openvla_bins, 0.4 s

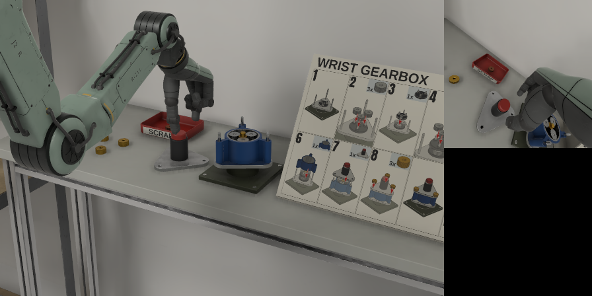R -79 -63 1616, 1 91 41, 51 -35 79, 39, tips 20 16 149, 20 95 150, 8 52 89, -13 48 79. Camera 708, 0 -91 -41

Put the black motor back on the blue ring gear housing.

117 130 135 128 128 128 56 128 132 128 128 124 128 128 128 127 128 128 128
